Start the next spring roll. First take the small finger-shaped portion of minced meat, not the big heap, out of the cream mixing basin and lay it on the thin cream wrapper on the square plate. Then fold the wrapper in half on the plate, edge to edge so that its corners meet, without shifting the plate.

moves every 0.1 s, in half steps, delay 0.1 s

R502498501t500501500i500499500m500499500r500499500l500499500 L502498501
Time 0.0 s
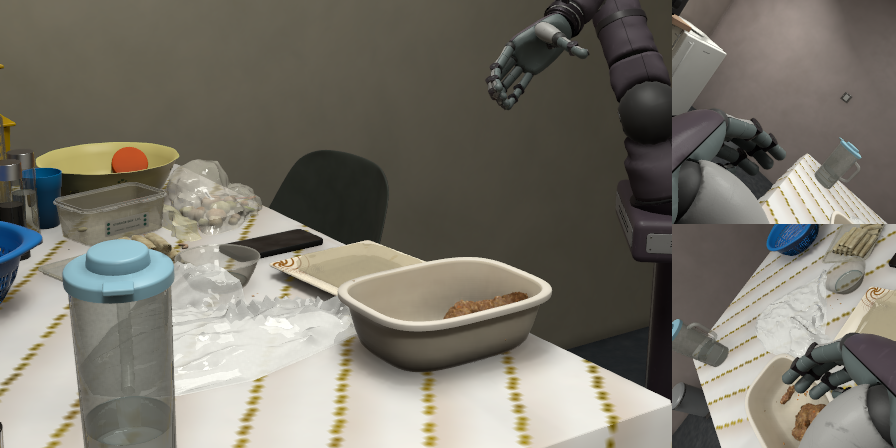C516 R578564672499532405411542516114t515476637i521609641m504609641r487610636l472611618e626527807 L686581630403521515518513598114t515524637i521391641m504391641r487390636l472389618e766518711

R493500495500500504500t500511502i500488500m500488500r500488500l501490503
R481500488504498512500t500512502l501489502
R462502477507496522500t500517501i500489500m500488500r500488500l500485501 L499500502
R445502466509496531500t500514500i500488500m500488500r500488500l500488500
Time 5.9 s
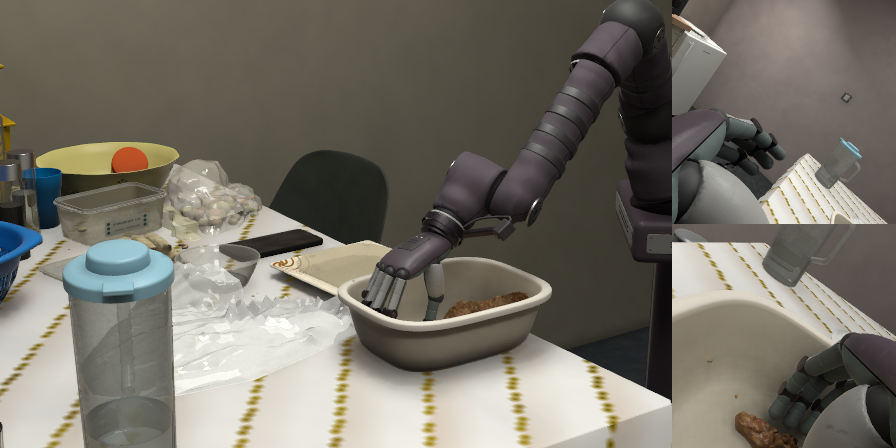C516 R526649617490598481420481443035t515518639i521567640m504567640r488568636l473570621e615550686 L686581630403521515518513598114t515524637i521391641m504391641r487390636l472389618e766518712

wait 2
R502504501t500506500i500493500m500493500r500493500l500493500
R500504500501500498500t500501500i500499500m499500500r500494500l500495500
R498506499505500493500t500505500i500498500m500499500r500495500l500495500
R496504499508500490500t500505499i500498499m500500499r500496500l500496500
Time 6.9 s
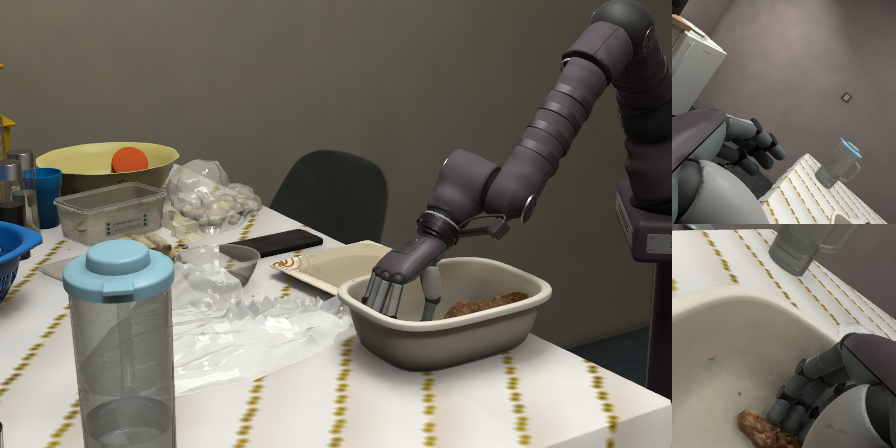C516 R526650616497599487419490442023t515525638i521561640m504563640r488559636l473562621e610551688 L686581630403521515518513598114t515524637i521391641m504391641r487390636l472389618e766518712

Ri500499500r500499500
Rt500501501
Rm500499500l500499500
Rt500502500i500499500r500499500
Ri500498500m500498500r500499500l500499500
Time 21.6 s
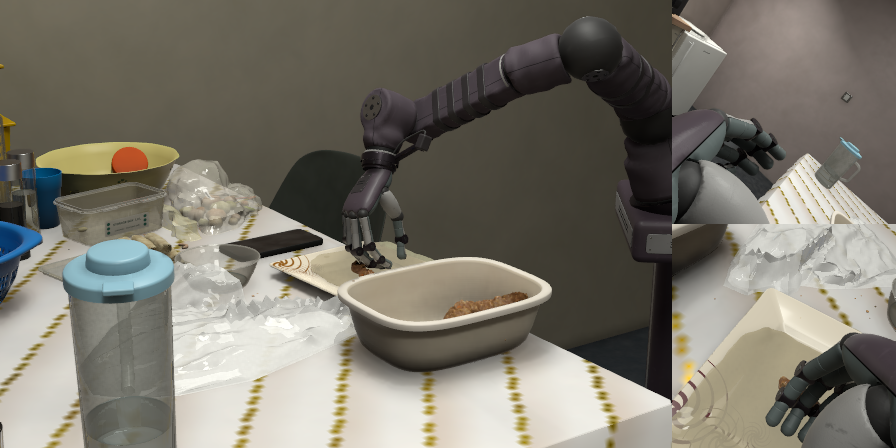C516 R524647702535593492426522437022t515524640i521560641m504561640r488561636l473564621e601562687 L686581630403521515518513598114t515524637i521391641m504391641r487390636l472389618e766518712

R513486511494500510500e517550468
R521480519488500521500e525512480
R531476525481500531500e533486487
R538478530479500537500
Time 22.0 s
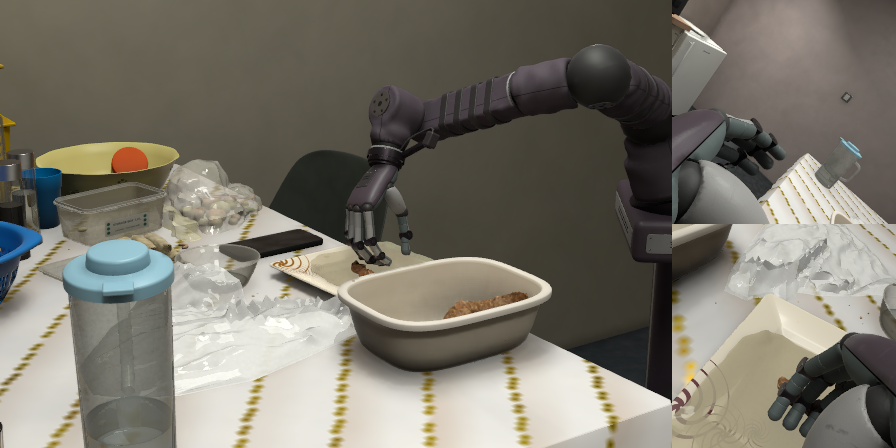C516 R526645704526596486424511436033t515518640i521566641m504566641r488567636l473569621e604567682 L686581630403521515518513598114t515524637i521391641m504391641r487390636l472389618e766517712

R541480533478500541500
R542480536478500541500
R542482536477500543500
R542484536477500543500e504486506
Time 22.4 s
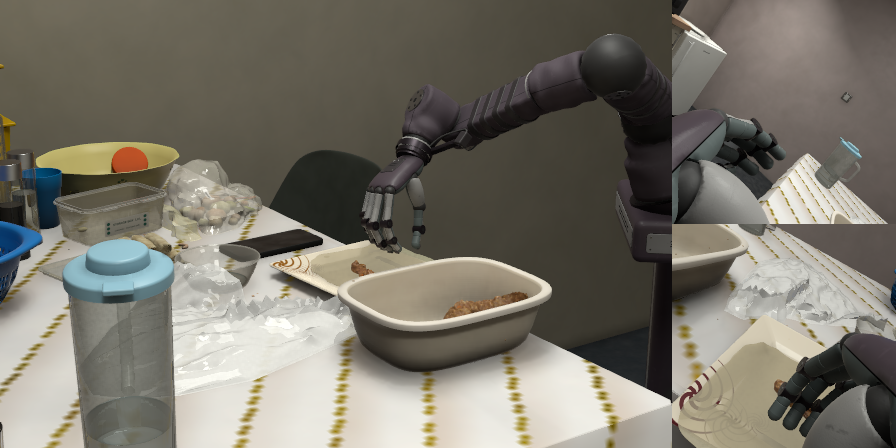C516 R531642708504597474425486436034t515518640i521566641m504567641r488567636l473570621e609563682 L686581630403521515518513598114t515524637i521391641m504391641r487390636l472389618e766518712

R541488533475500542500e493492508
R537496532475500542500
R533506526477500543500e468528505
R528518522477500543500e462582487
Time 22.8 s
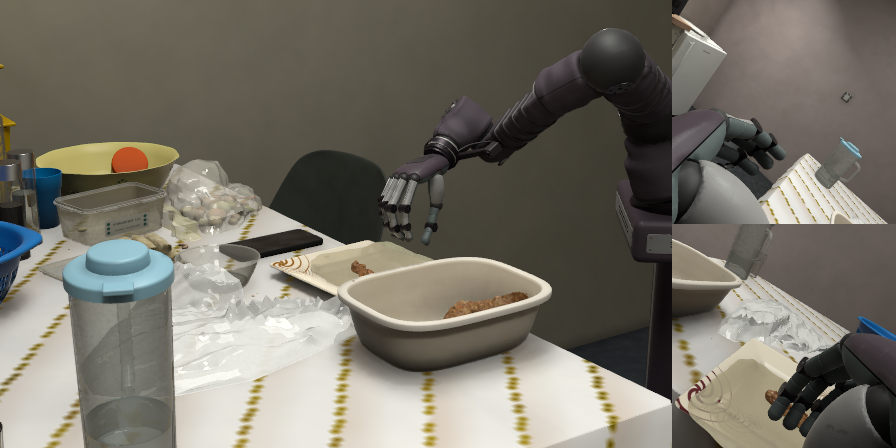C516 R536641712481590461431460440034t515518640i521566641m504567641r488567636l473570621e606563683 L686581630403521515518513598114t515524637i521391641m504391641r487390636l472389618e766518712

R525526518477500543500e458614481
R523534518478500541500e442582505
R519536516479500537500e420502551
R512534513481500533500e396424608
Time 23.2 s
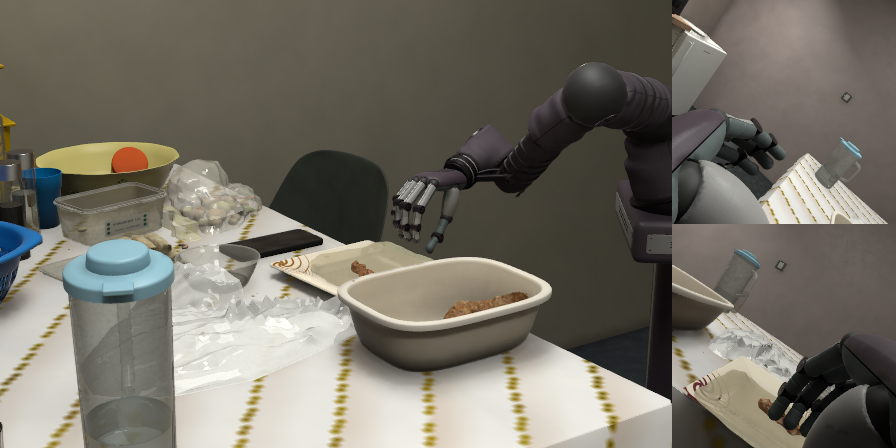C516 R539645714462579451443439446034t515518640i521566641m504567641r488567636l473570621e598575683 L686581630403521515518513598114t515524637i521391641m504391641r487390636l472389618e766518712

R503530503481500531500e386392649
R494524493482498530500e392400662
R484514485487498523500e426436626
R479504483492498516500e458468574
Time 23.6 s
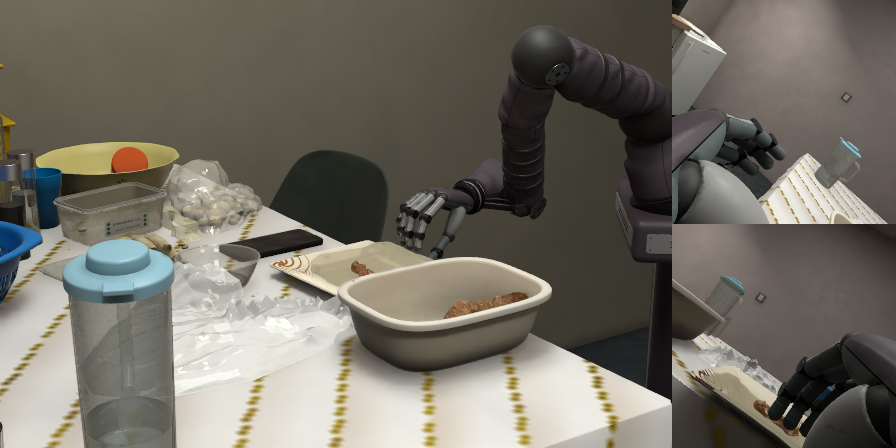C516 R538649714450566444454425453034t515518640i521566641m504567641r488567636l473570621e581560706 L686581630403521515518513598114t515524637i521391641m504391641r487390636l472389618e766518712

R478500485
R481500488
R488498493
hold
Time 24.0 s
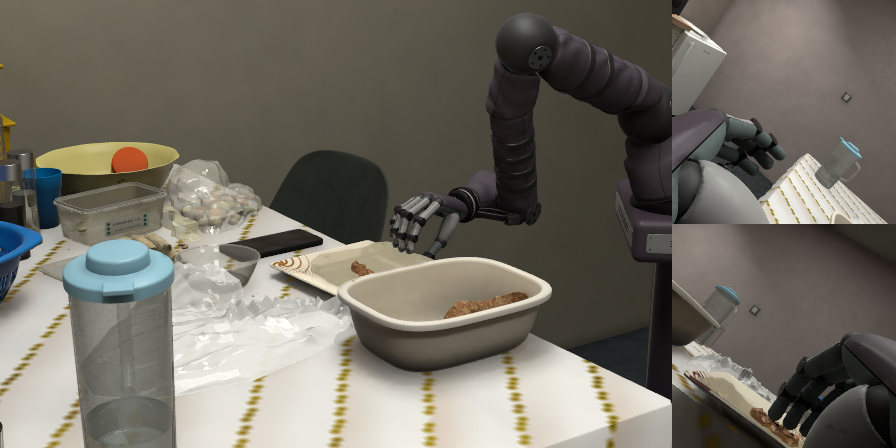C516 R534649712448563443457423454034t515518640i521566641m504567641r488567636l473570621e579558710 L686581630403521515518513598114t515524637i521391641m504391641r487390636l472389618e766518711

R498498499
hold
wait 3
Rt500507500i500494500m500495500r500496500l500495500
R503496503r500495500
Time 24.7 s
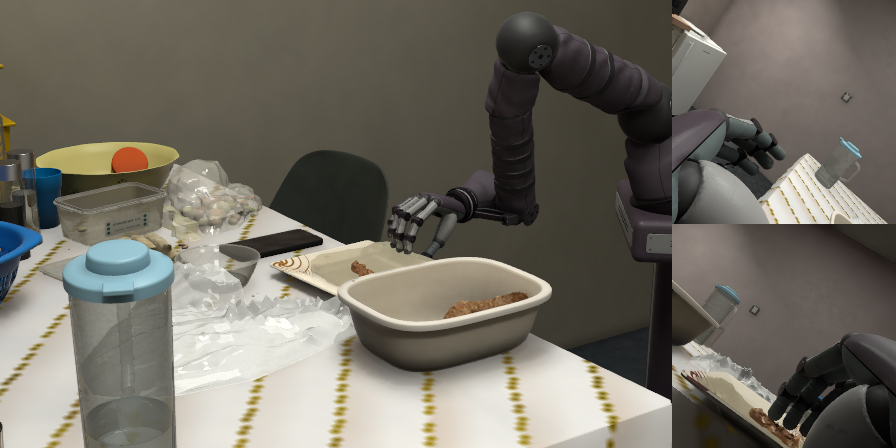C516 R534649711448564443457423454033t515518640i521566641m504566641r488567636l473569621e579558710 L686581630403521515518513598114t515524637i521391641m504391641r487390636l472389618e766518711

R503494503i500494500m500495500r500495500l500495500
R505492504t500505500i500494500m500495500r500495500l500495500
R506492502t500504500i500494500m500495500r500495500l500495500
R506490502t500504500i500494500m500495500r500495500l500495500
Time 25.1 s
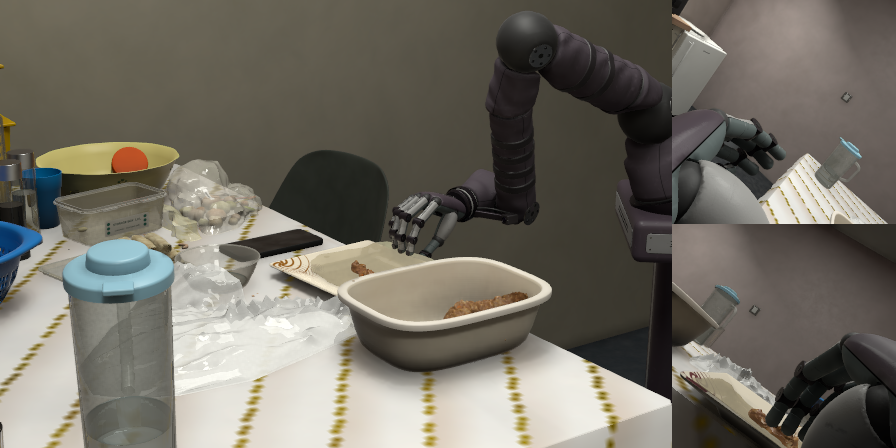C516 R534649712448564443457423453017t515526640i521557641m504559641r488560636l473562621e579557710 L686581630403521515518513598114t515524637i521391641m504391641r487390636l472389618e766518712

R505490504t500504500i500494500m500495500r500495500l500495500
R505490504t500504500i500494500m500495500r500495500l500495500
R505490504t500505500i500494500m500495500r500495500l500495500e501490509
Rt500505500i500494500m500495500r500495500l500495500e501484515
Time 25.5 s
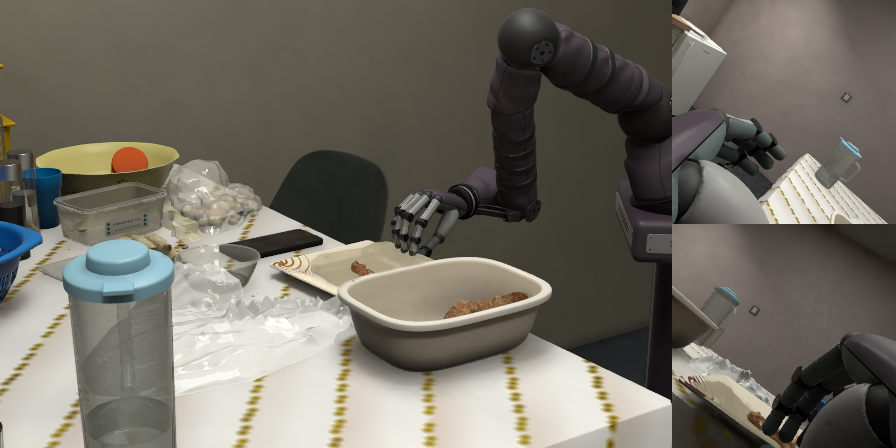C516 R535648712448564443457423453006t515531640i521550641m504553641r488553636l473556621e580556711 L686581630403521515518513598114t515524637i521391641m504391641r487390636l472389618e766518711

R503492503t499505500i500494500m500495500r500495500l500495500e498482521
R503492503t499505500i500494499m500495500r500495500l500495500e498482523
Rt500506500m500494500r500495500l500495500e499482519
R500492500501500498500t500507499m500494499r500495500l500495500
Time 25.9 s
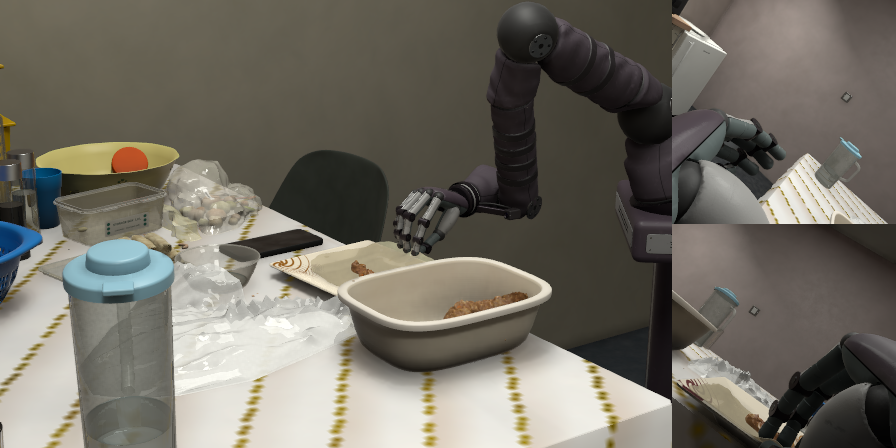C516 R535646712448564443457423454000t515534641i522546642m504547641r488547636l473549621e580553714 L686581630403521515518513598114t515524637i521391641m504391641r487390636l472389618e766518712

R495484496505500493500t501505498i499495498m500499499r500496500l500496500
R487474490510500487500t501510497i499492497m500498499
R476460484513500477500t501514495i498491495m501497498
R465450480519500469500t501515495i498490495
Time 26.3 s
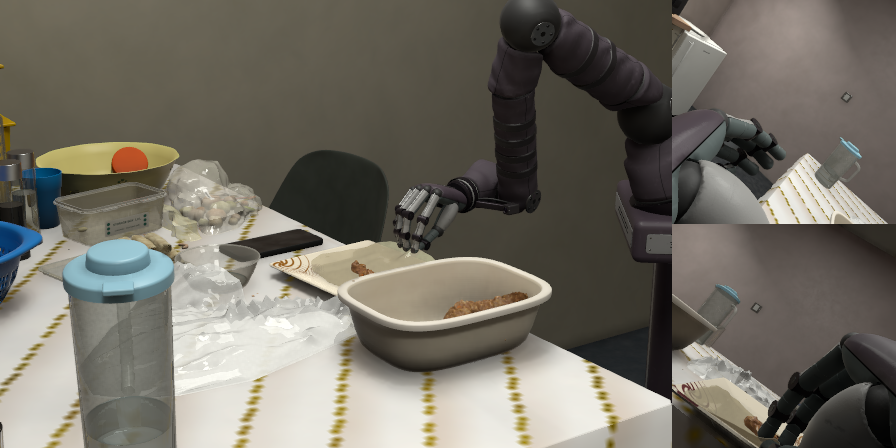C516 R534644711451567445453426451000t515535641i522545642m504544641r488543636l473545621e584545716 L686581630403521515518513598114t515524637i521391641m504391641r487390636l472389618e766518712

R454446474521500463500e593378560
R449450472525500458500i498490496e589392569
R445458470525500458500e573418565
R444466472526502461500e554442555
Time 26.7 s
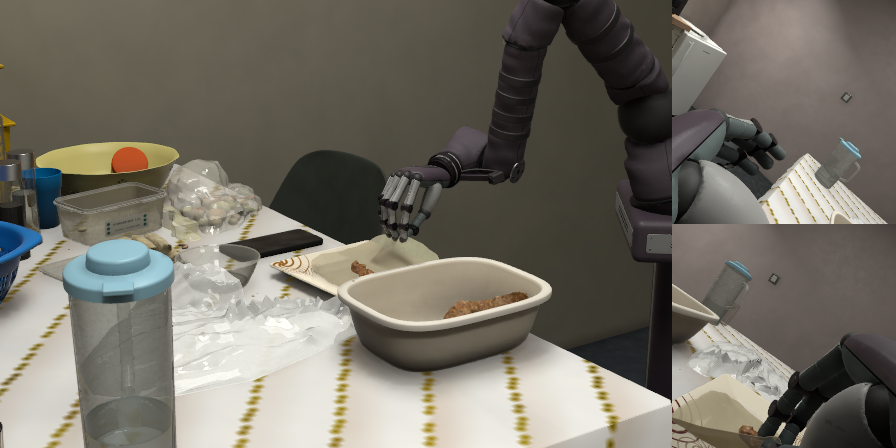C516 R527638707467582453441443443000t515536640i522546642m504544641r488542636l473545621e598527726 L686581630403521515518513598114t515524637i521391641m504391641r487390636l472389618e766518711

R451476477522502466500e534464539
R460482482519502473500
R474488490
hold
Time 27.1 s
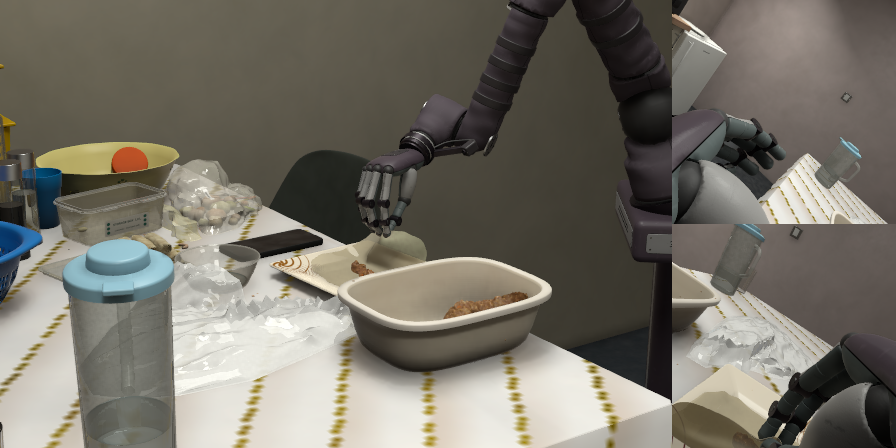C516 R520635703483591463431462438000t515536640i521546642m504544641r488542636l473545621e602523731 L686581630403521515518513598114t515524637i521391641m504391641r487390636l472389618e766518711

hold
hold
R502498501500500500500
hold
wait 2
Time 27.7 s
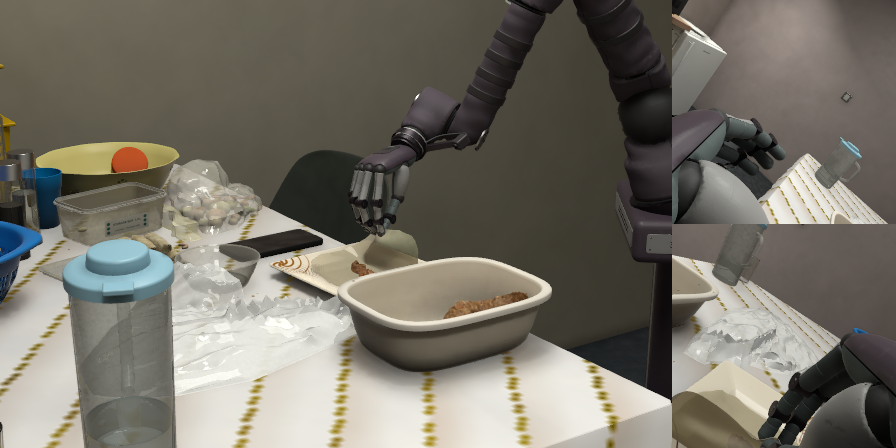C516 R519634703485592465431465437000t515536640i521546642m504545641r488542636l473545621e602523731 L686581630403521515518513598114t515524637i521391641m504391641r487390636l472389618e766518711

hold
R493498497503500493500
R484500492507500488500
R470502482512500479500
R462504477517500472500
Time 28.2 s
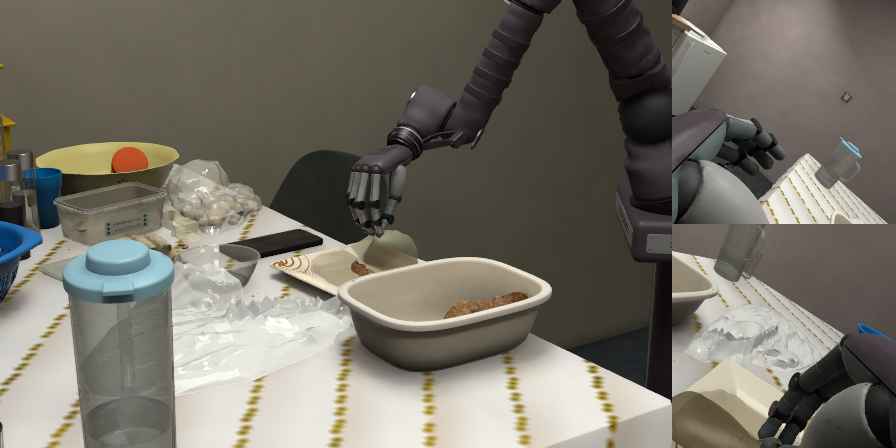C516 R518635701490594468429471436000t515536640i521546642m504545641r488542636l473545621e602523731 L686581630403521515518513598114t515524637i521391641m504391641r487390636l472389618e766518712

R453506473519500467500
R449510472523500464500
R448516473523500462500
R450524474523502462500
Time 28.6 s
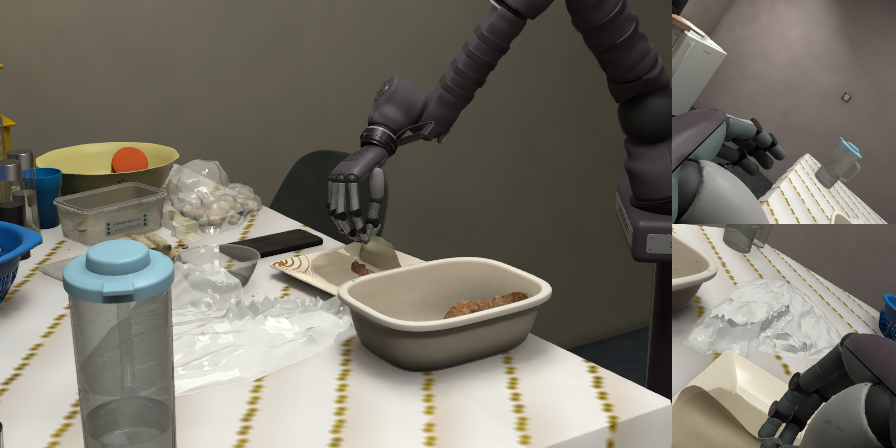C516 R510636697509597479426492434000t515536640i521546642m504545641r488542636l473545621e596529725 L686581630403521515518513598114t515524637i521391641m504391641r487390636l472389618e766518712

R456528476523502464500
R459532478522502466500
R465532480519502469500
R470532482517500472500
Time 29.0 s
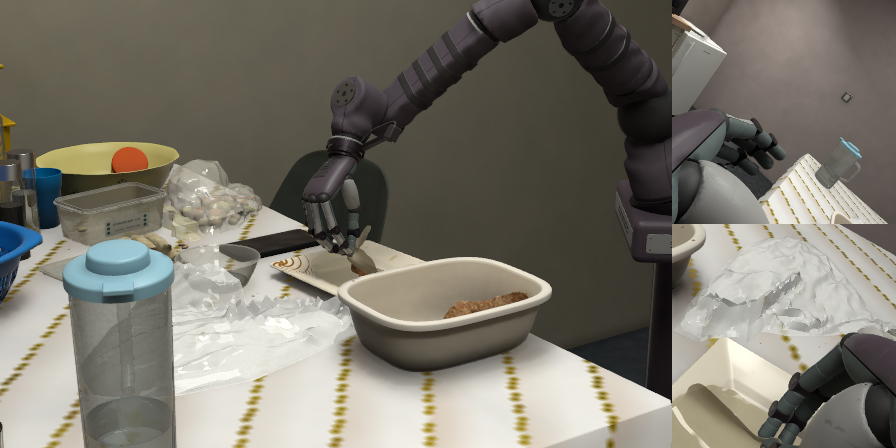C516 R504641694528596491426515434000t515536640i521546642m504545641r488542636l473545621e588541716 L686581630403521515518513598114t515524637i521391641m504391641r487390636l472389618e766518712

R475530486514500475500
R479528488513500477500
R482524491511500483500
R488518493508500486500
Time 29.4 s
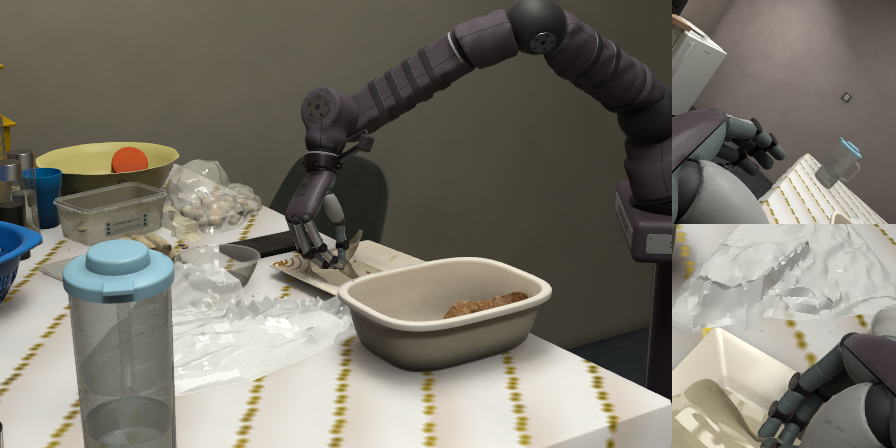C516 R501646692540592498429530436000t515536640i521546643m504545641r488542636l473545621e581553711 L686581630403521515518513598114t515524637i521391641m504391641r487390636l472389618e766518712

R493510495505500491500
hold
R500500500
hold
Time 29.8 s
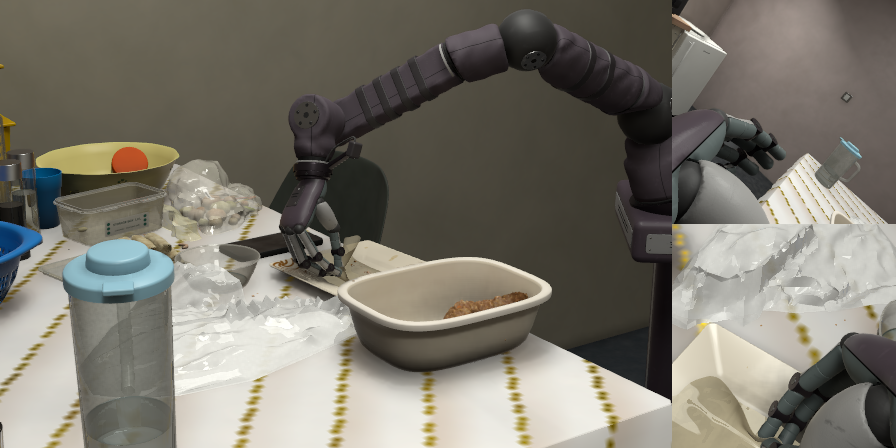C516 R500648691544590501430534437000t515536640i521546643m504545641r488542636l473545621e579557711 L686581630403521515518513598114t515524637i521391641m504391641r487390636l472389618e766518712

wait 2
R502496501
R502494501t501507498i499496497m500501499r499504500l500504500
R502492501t501496499i500506498m500509499r499512500l500509500
R502490501t501489499i500513498m500512499r500511500l500514500
R502488501t501487500i500512498m500513500r500513500l500510500
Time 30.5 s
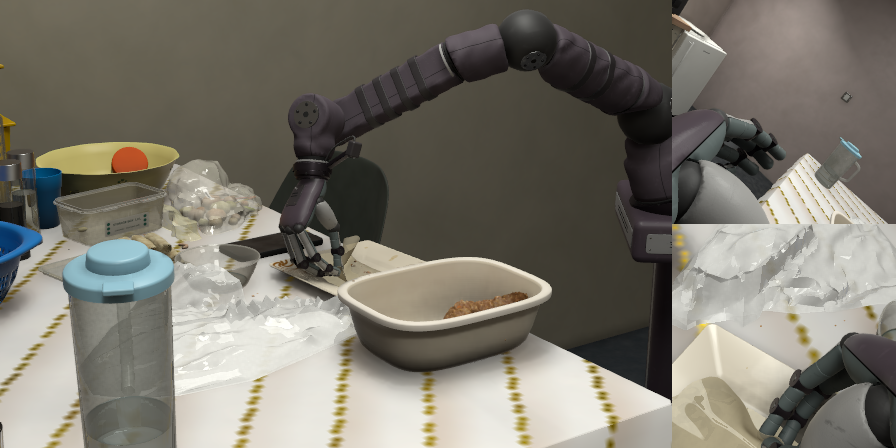C516 R500647691543590501430534437004t515533639i521552641m504553640r487552636l473553621e579557711 L686581630403521515518513598114t515524637i521391641m504391641r487390636l472389618e766518712

R500484500i500509500m500507501r501508500l500507500
R496480500i500503500l500505500
R494474500499500502500
R489462506496500505500
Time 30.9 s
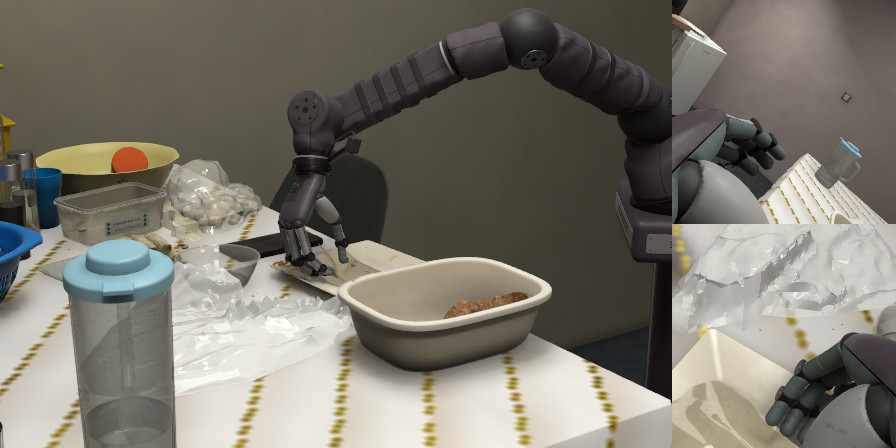C516 R499645691543590500430534437021t515524639i521560640m504560641r488560636l473562621e579557711 L686581630403521515518513598114t515524637i521391641m504391641r487390636l472389618e766518712

R489450517490500509500t500494500i500506500m500506500r500506500l500507500
R492438542483500511500t500488500i500512500m500512500r500511500l500510500
R497430569474502511500r500511500l500510500
R500428599467502507500l500507500
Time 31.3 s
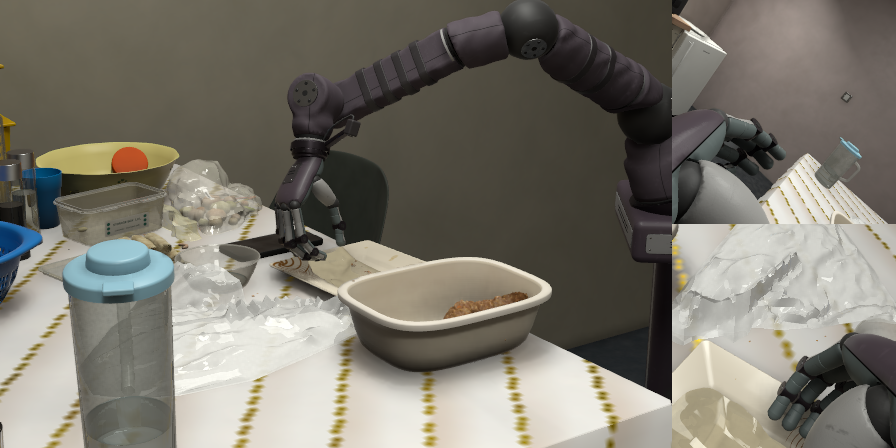C516 R497636695539592493429525435041t515514639i521570640m504570641r488570636l473572621e580550716 L686581630403521515518513598114t515524637i521391641m504391641r487390636l472389618e766518712

R502428621461500502500
R504432633456498498500
R506432640452498496500
R506436640453498495500
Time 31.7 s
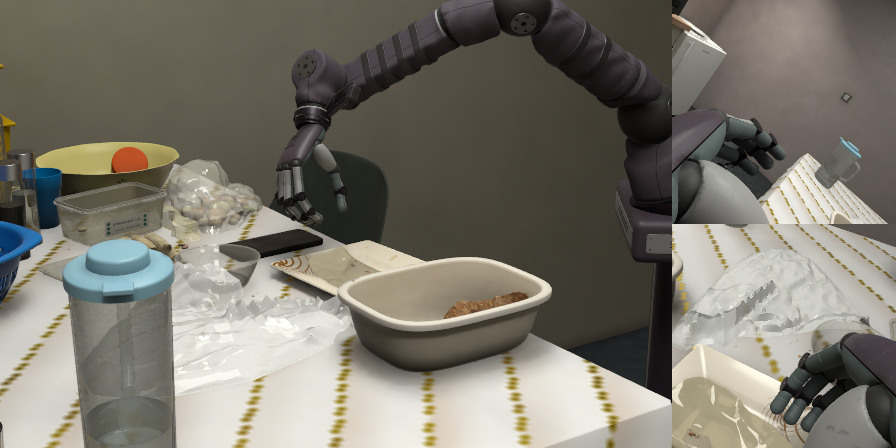C516 R497625714539588473429510431045t515512639i521572640m504572641r488572636l473575621e578545730 L686581630403521515518513598114t515524637i521391641m504391641r487390636l472389618e766518712

R506438633455498493500
R506448616462498494500
R505458592468498494500
R505472560480500496500
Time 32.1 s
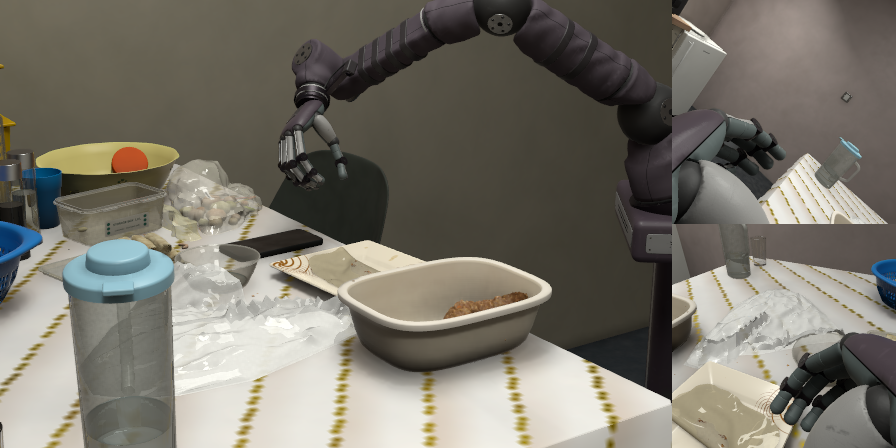C516 R498617732541579455429496429045t515512639i521572640m504572641r488572636l473575621e572548742 L686581630403521515518513598114t515524637i521391641m504391641r487390636l472389618e766518711

hold
R504492512
R502496505498500499500
R503498503
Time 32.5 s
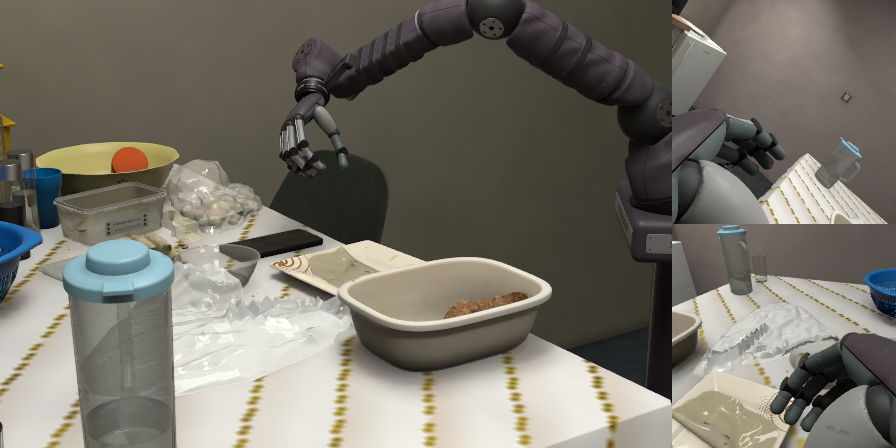C516 R498615735542576451429494429045t515512639i521572640m504572641r488572636l473575621e571549744 L686581630403521515518513598114t515524637i521391641m504391641r487390636l472389618e766518711

hold
hold
hold
hold
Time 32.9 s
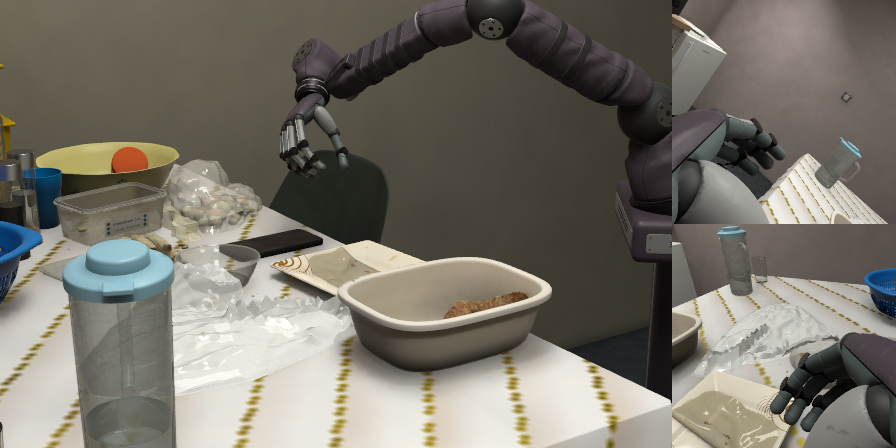C516 R498615735542576451429494430045t515512639i521572640m504572641r488572636l473575621e571549745 L686581630403521515518513598114t515524637i521391641m504391641r487390636l472389618e766518711

hold
hold
hold
hold
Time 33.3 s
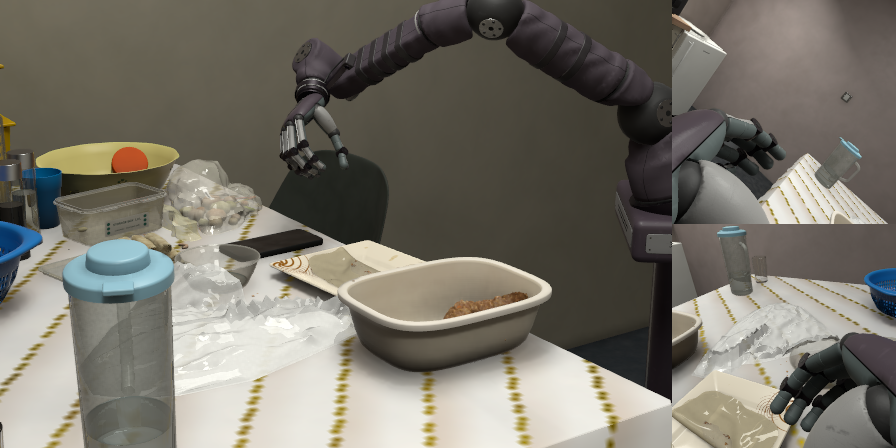C516 R498615735542576451429494430045t515512639i521572640m504572641r488572636l473575621e571549744 L686581630403521515518513598114t515524637i521391641m504391641r487390636l472389618e766518711

done
